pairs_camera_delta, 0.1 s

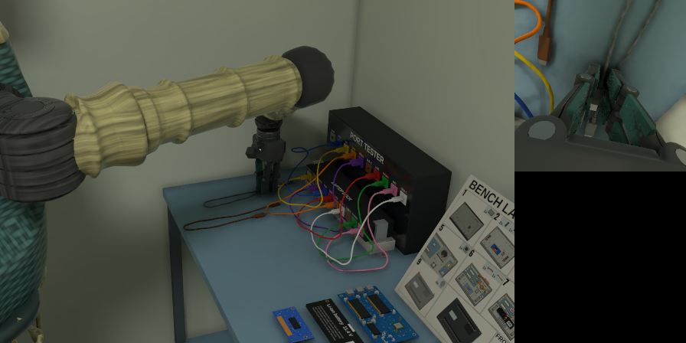R 27 38 1790, -2 89 45, -55 -38 74, 14. Base. Camera 862, 2 -89 -45

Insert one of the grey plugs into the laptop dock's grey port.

position x=+0 y=-1 z=-1 grip=-14 | base forward=+0 left=+0 turn_left=+0.0
